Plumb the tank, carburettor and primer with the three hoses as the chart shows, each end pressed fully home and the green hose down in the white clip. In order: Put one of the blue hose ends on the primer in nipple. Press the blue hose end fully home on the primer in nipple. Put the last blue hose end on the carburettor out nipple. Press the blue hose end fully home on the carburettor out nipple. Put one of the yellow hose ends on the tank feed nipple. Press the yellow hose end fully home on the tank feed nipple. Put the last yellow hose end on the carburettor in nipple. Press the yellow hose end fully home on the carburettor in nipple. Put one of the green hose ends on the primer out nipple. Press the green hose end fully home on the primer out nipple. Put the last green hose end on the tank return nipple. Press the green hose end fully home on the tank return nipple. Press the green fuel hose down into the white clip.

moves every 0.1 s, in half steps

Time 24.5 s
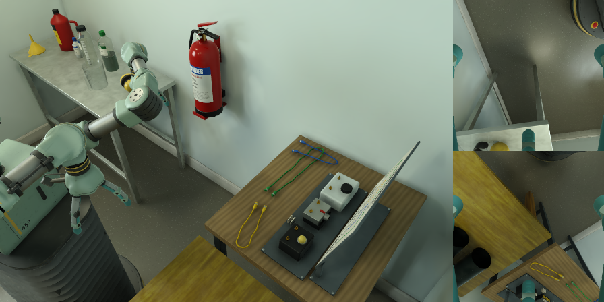C544 R404688397499600500540500592142t500418647i571541647m429541647e360640343 L408714548500600500461500408142t500582647i571459647m429459647e426664482

R496498499 L496496499
R496494499 L498494499
R496488499e503492503 L498486499e502494499
R496476499e504480501 L498476499e502482499
R496462499e504466501 L496462499e502468499
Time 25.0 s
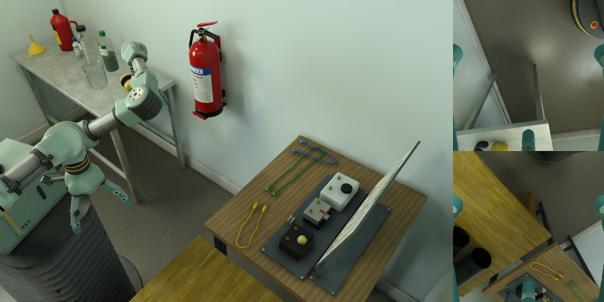C544 R404687397499600500540500592142t500418647i571541647m429541647e360638343 L408712548500600500461500408142t500582647i571459647m429459647e426663482

R496452499e504456501 L496450499e502458499
R496440499e501448504 L496440499e501448498
R496434499e500444506 L496432499e499442498
R496438499e501446504 L496436499e499446498
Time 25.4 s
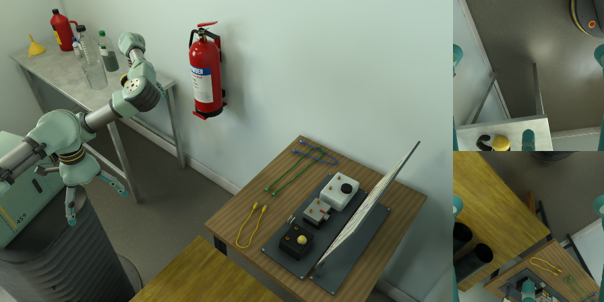C544 R403677397499600500540500592142t500418647i571541647m429541647e359630344 L408703548500600500461500408142t500582647i571459647m429459647e425653482

R498444499e503448503 L497442497e501450496
R499446498e504450501 L499446498e503452497
R499446498e504448501 L499446498e503452497
R497444497e504448501 L498444499e502450499
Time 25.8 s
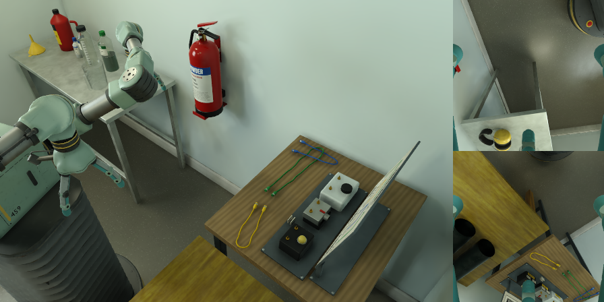C544 R404668397499600500540500592142t500418647i571541647m429541647e359620344 L408693548500600500461500408142t500582647i571459647m429459647e425644481

R496444499e503448503 L496442499e502450499
R496446499e504450501 L496446499e502452499
R496446499e503450503 L496446499e502452499
R496446499e503450503 L496446499e502452499
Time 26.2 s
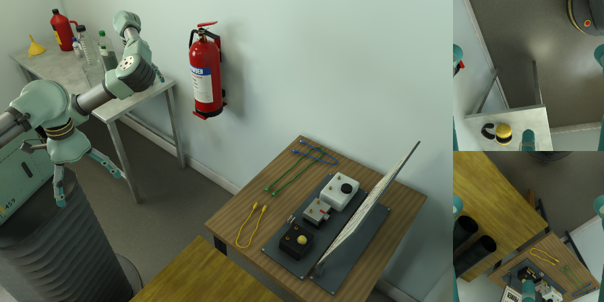C544 R404659397499600500540500592142t500418647i571541647m429541647e359611344 L408684548500600500461500408142t500582647i571459647m429459647e425635482

R496444499e503450503 L496444499e501450498
R496448499e504452501 L496446499e502452499
R496446499e504450501 L496444499e502452499
R496446499e504448501 L496444499e503452497
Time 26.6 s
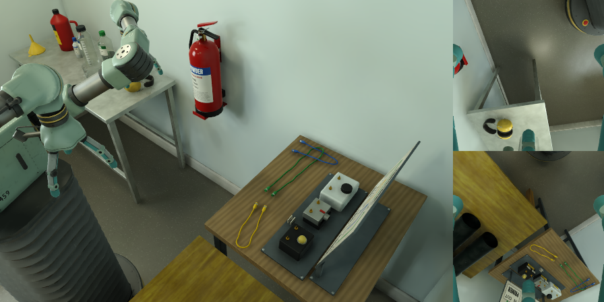C544 R404650397499600500540500592142t500418647i571541647m429541647e359602344 L408675548500600500461500408142t500582647i571459647m429459647e425626482

R496446499e504448501 L496444499e503452497
R496444499e504448501 L496444499e503450497
R496446499e504448501 L496444499e503452497
R496448499e506450500 L498448499e505454497
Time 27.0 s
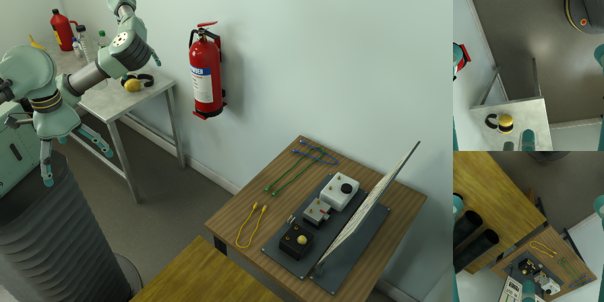C544 R404640397499600500540500592142t500418647i571541647m429541647e359593344 L408666548500600500461500408142t500582647i571459647m429459647e425616482

R496460499e507456496 L498458499e507462498
R496472499e507470498 L497472497e507474498
hold
hold
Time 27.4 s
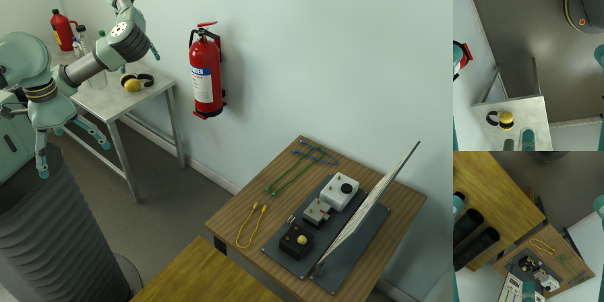C544 R404635398499600500540500592142t500418647i571541647m429541647e360586343 L408661548500600500461500408142t500582647i571459647m429459647e426610482

hold
hold
hold
hold
Lt500493500i494503500m506503500
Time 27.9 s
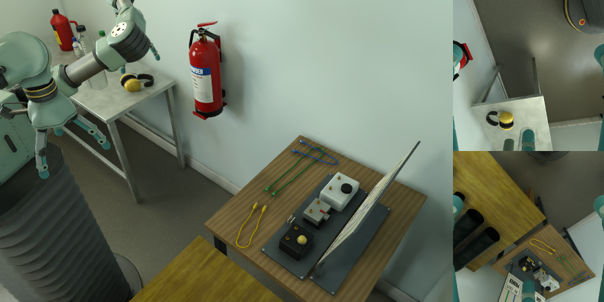C544 R404635398499600500540500592142t500418647i571541647m429541647e360586343 L408661548500600500461500408142t500582647i571459647m429459647e426611482

Lt500485503i484509504m516509504
Lt500460507i468518506m532518506
Lt500453503i468518503m531518503
Lt500450496i469518499m531518499
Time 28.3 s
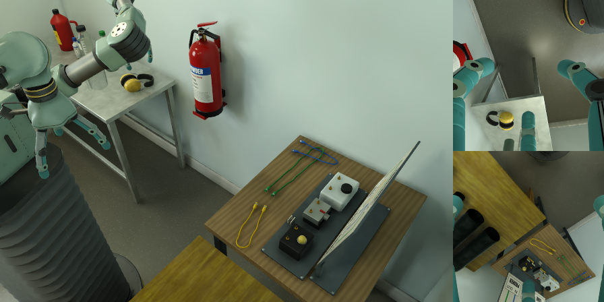C544 R404635398499600500540500592142t500418647i571541647m429541647e360586343 L408661548500600500461500408069t500537652i539477652m461477652e426610482

Lt500450482i475515495m525515495
Lt500454471m517510495
Lt500461461
Lt500475467
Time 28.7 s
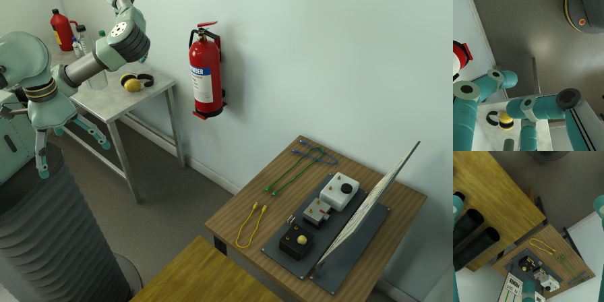C544 R404635398499600500540500592142t500418647i571541647m429541647e360586343 L408661548500600500461500408028t500479616i519489647m481489647e426610482

Lt500487481m501501500
Lt500496491
hold
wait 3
L496494499
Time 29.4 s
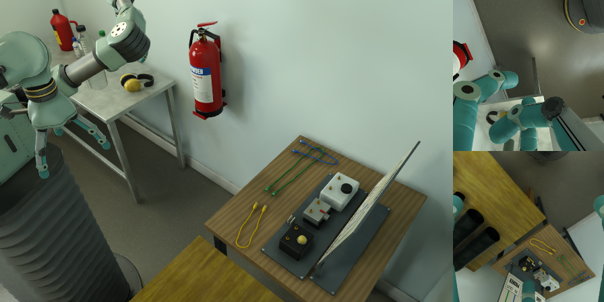C544 R404635398499600500540500592142t500418647i571541647m429541647e360586343 L408661548500600500461500408032t500471602i519489647m482490647e426610482

L494492498
hold
hold
hold
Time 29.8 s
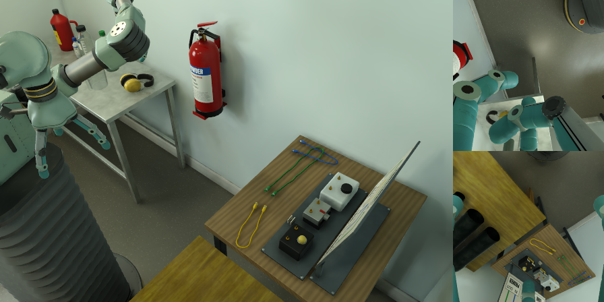C544 R404635398499600500540500592142t500418647i571541647m429541647e360586343 L407660548500600500461500408032t500471602i519489647m482490647e426610482

R494500492 L504494493505502503500
R489502487502498501500 L514490485511506507500
R480508474504496499500 L535482472522514516500
R473514462506494500500 L555474459532520525500
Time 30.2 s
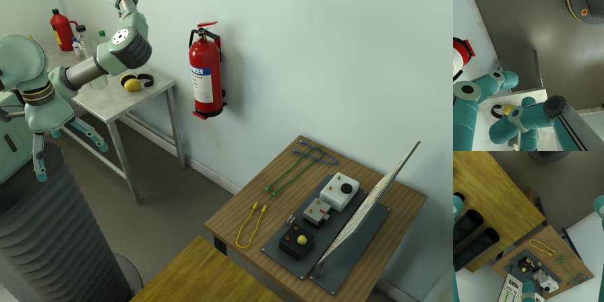C544 R402636395499600501538499592142t500418647i571541647m429541647e359587341 L411659546494600508457505410032t500471602i519489647m482490647e427613476

R463520444510494501500 L573468445542528536500
R454526432512492501500 L584466436549530540500
R446530423514490502500 L589464433553534543500e505616375
R440534417514488502500 L591464433554534544500e493612386
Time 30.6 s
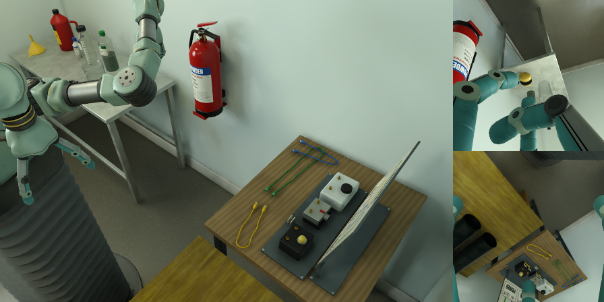C544 R395641384499600508534493594142t500418647i571541647m429541647e354592326 L426653536475589539438516423032t500471602i519489647m482490647e431631455

R436534416514488502500 L590464435554534544500
R436534416514488502500 L588466435554534544500
R436534414514488502500 L588466435553534543500
R439536413514488502500 L588468435552534545500
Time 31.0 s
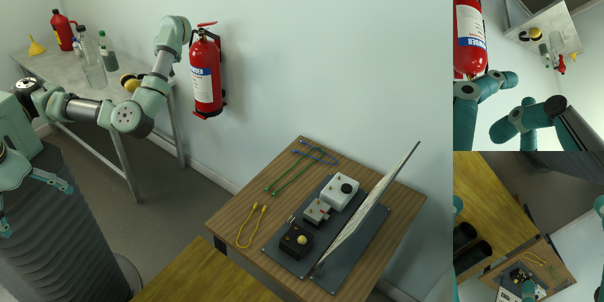C544 R384647369497598517527484595142t500418647i571541647m429541647e343601309 L441646526466563570420519443032t500471602i519489647m482490647e428648441

R441534418514488502500 L590468437554534544500
R446532425512490501500 L590468437554534544500e479576470
R455526438510492501500 L587468439554534544500e480570476
R462520450508492502500 L587468441554534544500
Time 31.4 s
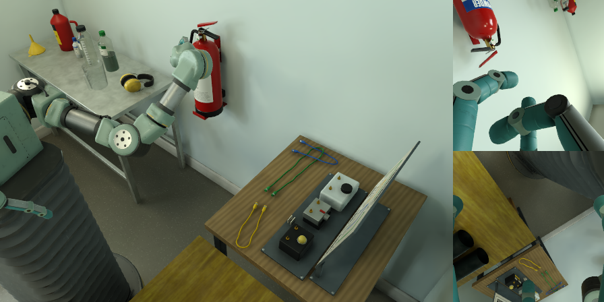C544 R376653356496597524521477595142t500418647i571541647m429541647e329610297 L457640515470527591407510466032t500471602i519489647m482490647e425662435

R474514466506494502500 L586470442554534544500
R482508481504496501500 L588468443554534546500
R492502492 L588468443554534546500
L586468444554534546500
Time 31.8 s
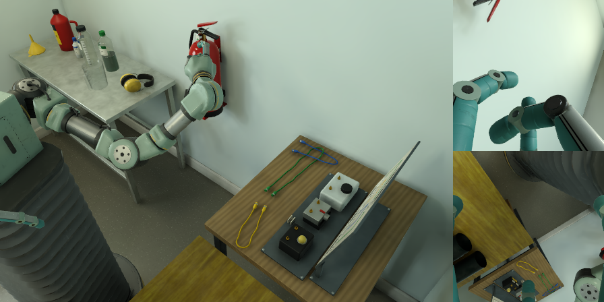C544 R373655352494596527519475595142t500418647i571541647m429541647e324614293 L473633505487490599401491486032t500471602i519489647m482490647e422673434

R498498501 L585468446554536544500e484554506
L585468446554536544500
L586468444554536544500
L583466446554534546500
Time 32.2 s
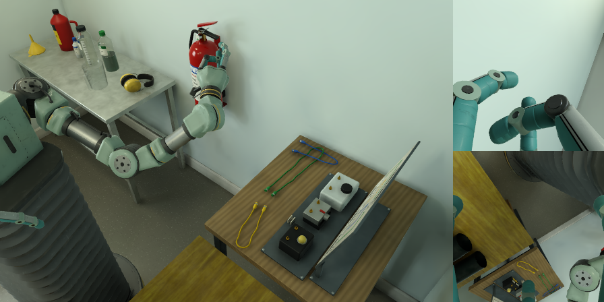C544 R373655352494596527519475595142t500418647i571541647m429541647e324614293 L489627495514459590405468500032t500471602i519489647m482490647e419682435

L583466446554534546500
L583464448554534544500
L577468453551532541500
L567470458544528537500
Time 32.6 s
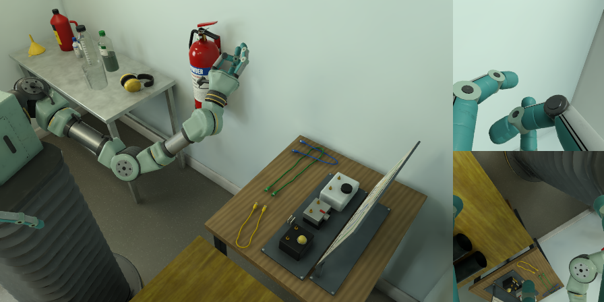C544 R373655352494596527519475595142t500418647i571541647m429541647e324614293 L504621485542441569417444503032t500471602i519489647m482490647e418689439

L550476470534522528500
L532482480522516518500
L515490492512510509500
L505494497
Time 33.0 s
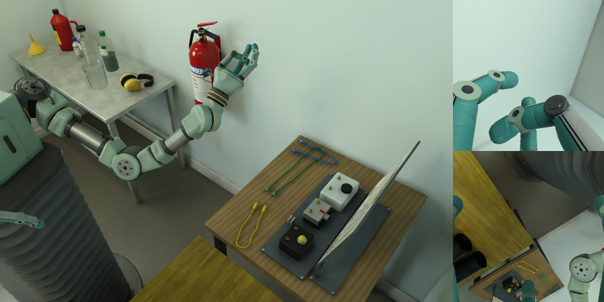C544 R373655352494596527519475595142t500418647i571541647m429541647e324614293 L511618481554438557424435502032t500471602i519489647m482490647e418690440

hold
hold
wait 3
R497496505 L498498508
hold
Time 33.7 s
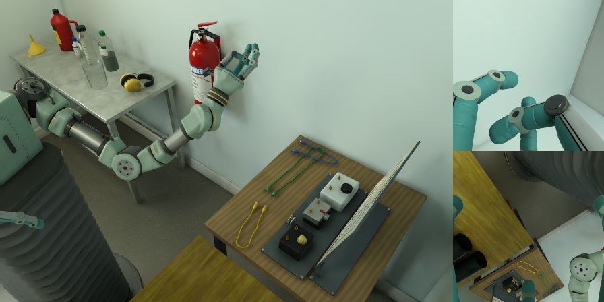C544 R373655352494596527519475595142t500418647i571541647m429541647e324614293 L511618481555438557424435502032t500471602i519489647m482490647e418690440

R497494505 L498498508
hold
R497496503
hold
hold
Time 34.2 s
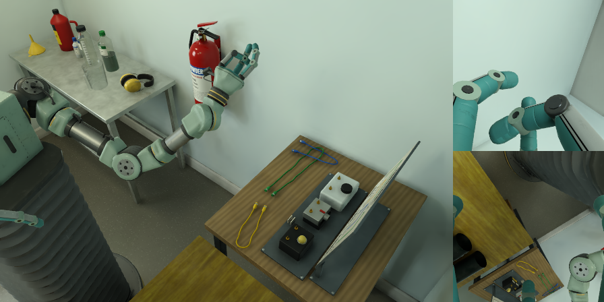C544 R373654353494596527519475595142t500418647i571541647m429541647e324614293 L511618481555438557424435502032t500471602i519489647m482490647e418690440

B501503498
B503509495
B505517490
B508525485
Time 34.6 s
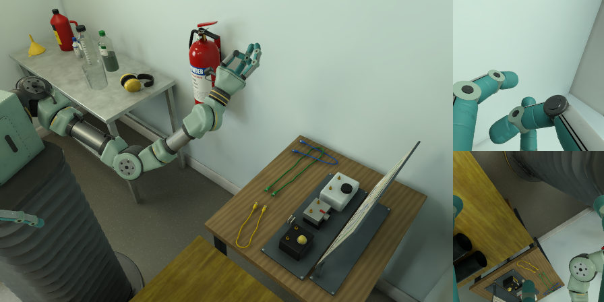C544 R373654353495596527521475594142t500418647i571541647m429541647e324614296 L513618480555438556424435503032t500471602i519489647m482490647e420690442

B511533481
B513540477
B515547473
B517552469
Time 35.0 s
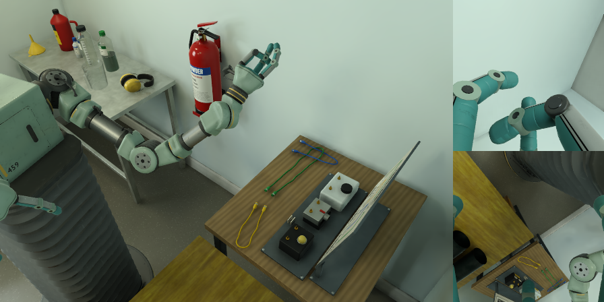C544 R380654364496596527527475593142t500418647i571541647m429541647e327614309 L528618481559438552425435508032t500471602i519489647m482490647e433690448

B519557466
B521561463
B522564461
B523567460
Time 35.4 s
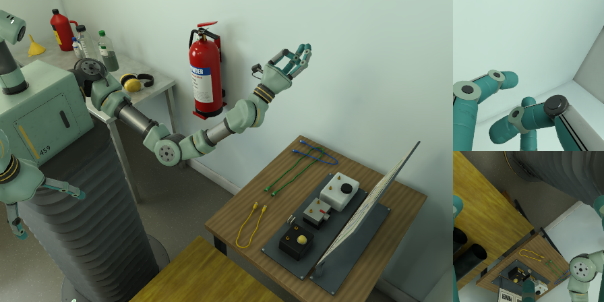C544 R391654376500596527537475589142t500418647i571541647m429541647e332614327 L551618477564438546426435516032t500471602i519489647m482490647e452690454

B524568460
B524568460
B523567460
B522566461
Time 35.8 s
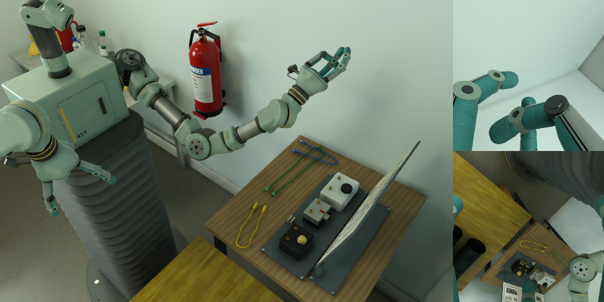C544 R406654390503596527547475585142t500418647i571541647m429541647e341614348 L576619471569439538429435525032t500471602i519489647m482490647e475690460

B521563462
B520559464
B519555467
B517550471
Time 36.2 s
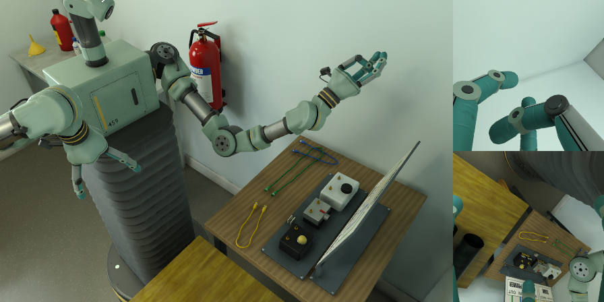C544 R419654401505596526556475579142t500418647i571541647m429541647e350614366 L598619463573439530432435533032t500471602i519489647m482490647e496690462

B514544475
B512536478
B510529482
B507522487
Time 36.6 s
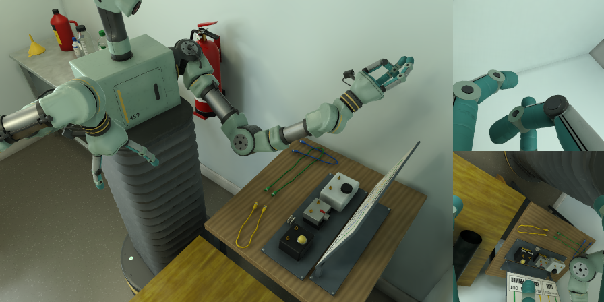C544 R429654406507596526561475575142t500418647i571541647m429541647e357614376 L611619456575439525434435537032t500471602i519489647m482490647e509690462

B504514492
hold
hold
hold
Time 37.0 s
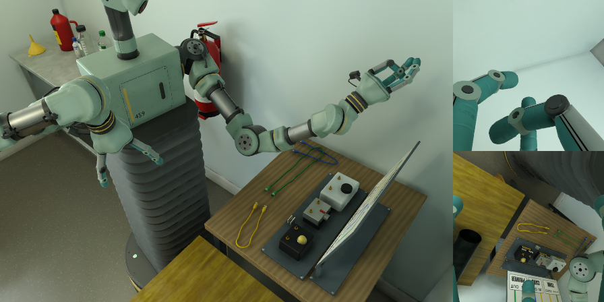C544 R431654407507596526562475574142t500418647i571541647m429541647e359614378 L614619455575439524434435538032t500471602i519489647m482490647e512690462

hold
hold
hold
hold
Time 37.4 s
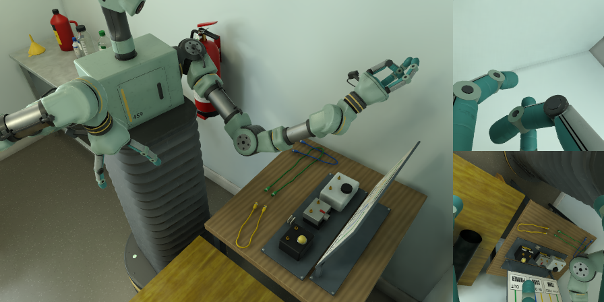C544 R430654407508596526562475574142t500418647i571541647m429541647e359614378 L613618454575438524434435538032t500471602i519489647m482490647e512690462

hold
hold
hold
hold
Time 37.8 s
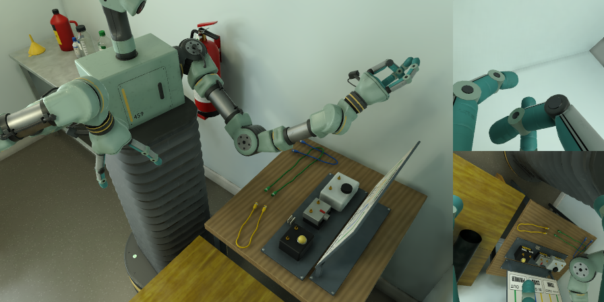C544 R430654407508596526562475574142t500418647i571541647m429541647e359614378 L613618454575438524434435538032t500471602i519489647m482490647e512690462

hold
hold
L500498506
L501498511
L505500520502500499500
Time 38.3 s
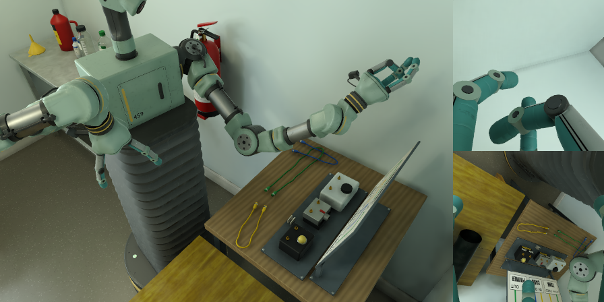C544 R430654407508596526562475574142t500418647i571541647m429541647e359614378 L613618455575438524434435538032t500471602i519489647m482490647e512690463

L511502530507498498500
L514504541512498495500e531528546
L517504550514500493500e540536560
L519504559519500493500e546544577
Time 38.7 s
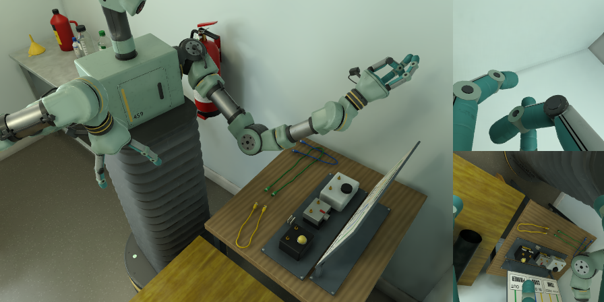C544 R430654407508596526562475574142t500418647i571541647m429541647e359614378 L615619460573435521433434534032t500471602i519489647m482490647e515694468

L516502562522502489500e547546587
L510498561528502487500e549548602
L500494552537504485500e549548619
L490492537552504483500e547546633
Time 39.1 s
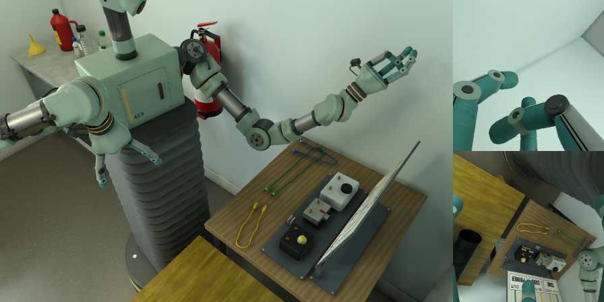C544 R430654407508596526562475574142t500418647i571541647m429541647e359614378 L618619470569428509428434524032t500471602i519489647m482490647e523702485

L475494514569502481500e543540646
L461504485591494477500e540532658
L446522454614486469500
L438552429633478461500
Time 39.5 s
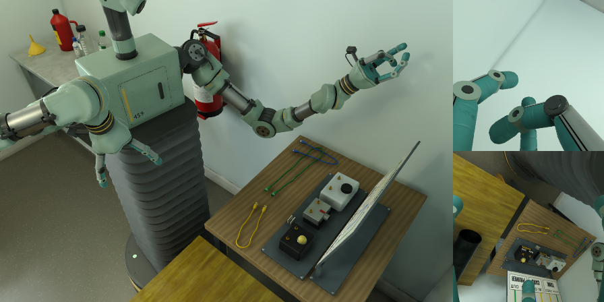C544 R430654407508596526562475574142t500418647i571541647m429541647e359614378 L612620467560424473420440490032t500471602i519489647m482490647e529709510

L437582421643470456500
L442612424647466449500e514488639
L448634440646466444500e513478628
L457650461645470440500e511470621
